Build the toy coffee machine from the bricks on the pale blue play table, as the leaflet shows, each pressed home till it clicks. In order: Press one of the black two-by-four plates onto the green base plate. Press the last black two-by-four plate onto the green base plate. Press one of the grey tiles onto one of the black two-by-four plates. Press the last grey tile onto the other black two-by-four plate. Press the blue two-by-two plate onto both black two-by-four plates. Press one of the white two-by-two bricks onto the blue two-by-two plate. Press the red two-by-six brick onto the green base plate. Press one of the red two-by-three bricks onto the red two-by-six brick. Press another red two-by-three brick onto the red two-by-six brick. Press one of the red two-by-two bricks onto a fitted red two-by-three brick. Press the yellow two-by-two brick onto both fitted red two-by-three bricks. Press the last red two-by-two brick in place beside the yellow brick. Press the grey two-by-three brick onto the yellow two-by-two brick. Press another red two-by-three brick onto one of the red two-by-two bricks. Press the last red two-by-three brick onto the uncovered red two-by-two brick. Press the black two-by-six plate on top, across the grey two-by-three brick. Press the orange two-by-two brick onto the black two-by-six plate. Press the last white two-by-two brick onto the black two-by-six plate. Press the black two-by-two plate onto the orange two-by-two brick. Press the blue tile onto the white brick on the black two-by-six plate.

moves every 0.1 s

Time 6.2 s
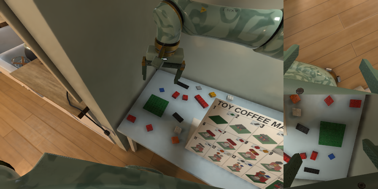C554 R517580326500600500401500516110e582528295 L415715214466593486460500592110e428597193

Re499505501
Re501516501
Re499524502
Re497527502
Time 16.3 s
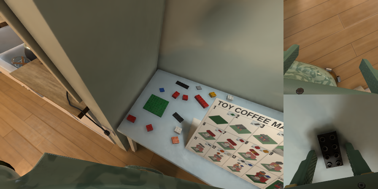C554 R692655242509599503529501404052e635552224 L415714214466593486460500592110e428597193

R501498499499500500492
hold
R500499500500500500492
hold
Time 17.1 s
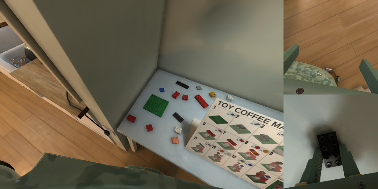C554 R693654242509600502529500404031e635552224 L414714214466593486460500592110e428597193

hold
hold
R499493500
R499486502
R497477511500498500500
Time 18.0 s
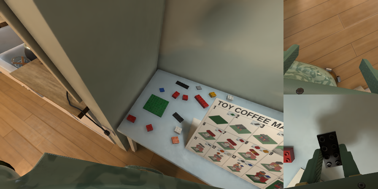C554 R689637256510599504536500407031e636542216 L414714214466593486460499592110e428597193

R480466550500492501500
R476470550499492501500
R472472551499492500500
R467474548500492500500
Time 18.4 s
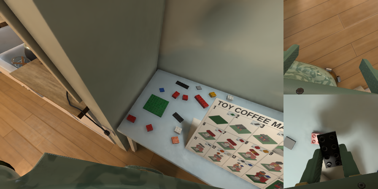C554 R679624276509599504547499412031e637540219 L414714214466593486460500592110e428597193

R463476546500492501500
R458477541500493501500
R454479537500494500500
R449480533500495500500
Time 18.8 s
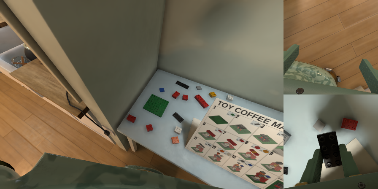C554 R662614294509599505556499417031e636538225 L414714214466593486460500592110e428597193

R447481529500495501500
R445483526500495501500
R444485524500495501500
R443486523500495501500
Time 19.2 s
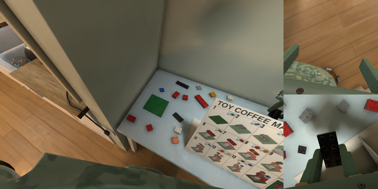C554 R639607305509599505562499421031e636537231 L414714214466593486460500592110e428597193

R443486521500495501500
R441487520500495500500
R440489520500495500500e492493531
R441491519500496501500e489492535
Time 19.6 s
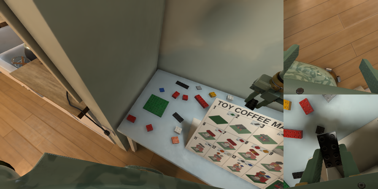C554 R615601314508599506567499426031e634535243 L414714214466593486460500592110e428597193

R440492519500496501500
R440495518500496501500
R440498519500495500500
R439502519500495500500
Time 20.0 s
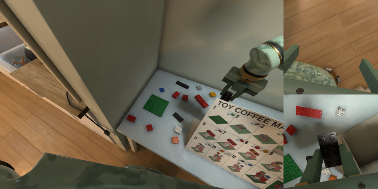C554 R590599322508599506572499430031e626534260 L414714214466593486460500592110e428597193

R441505518501496501500
R444510517501496501500
R449515516500496501500
R451520514500496500500e466509533
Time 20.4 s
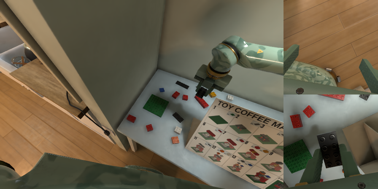C554 R566603329507600507576499435031e614537276 L415714214466593486460500592110e428597193

R452525513501496500500e465509530
R453531513501496500500
R452536513500495501500
R454539512500495501500
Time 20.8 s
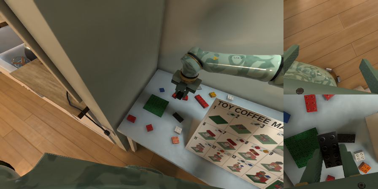C554 R546616335507600507579499439031e598543288 L415715214466593486460500592110e428597193

R455542511501495500500
R457543510502495500500
R459545509501495500500
R466542508501496500500
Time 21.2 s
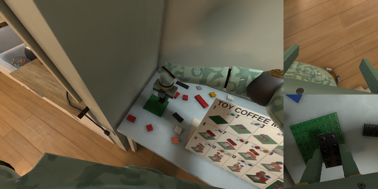C554 R527634339506600507584499445031e579555294 L415714214466593486460500592110e428597193

R473537506501496500500
R482528505
R488521503501498501500
R495511502
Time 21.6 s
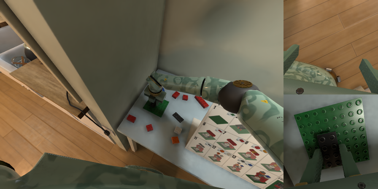C554 R518646341506600508586499448031e566564294 L415715214466593486460500592110e428597193

R499504501
hold
hold
hold
R499503498500500499490
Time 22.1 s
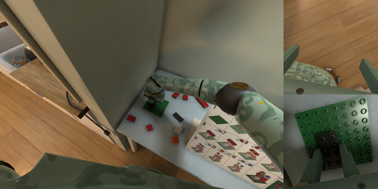C554 R518648341505600508586500449031e566565294 L415715214466593486460500592110e428597193

R497505496
R497506496500499500500
R499505499
R500504500
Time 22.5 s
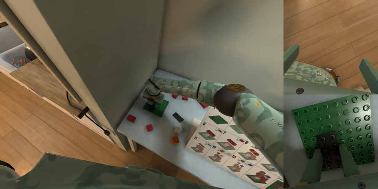C554 R517650340505600508586500450031e564566293 L415715214466593486460500592110e428597193

R500503500
R500502500
R500502499
hold
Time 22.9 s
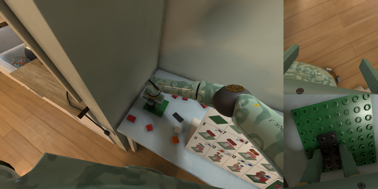C554 R517651341505599509586500449031e564567293 L415715214466593486460500592110e428597193

R500501499500500500510
R500501500500500500508
hold
hold
R500499500
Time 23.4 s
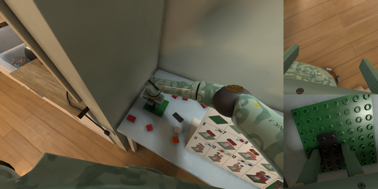C554 R517651340505599509586500450039e564567293 L415715214466593486460500592110e428597193

R500492500
R500485500499501500500
R500489500495501503500
R500497500491500505500
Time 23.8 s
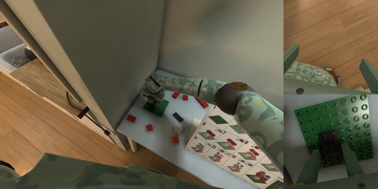C554 R517647341503600504586500449039e565565294 L415715214466593486460500592110e428597193

R500501499493500504500
R499500500
hold
R500500500500500500470
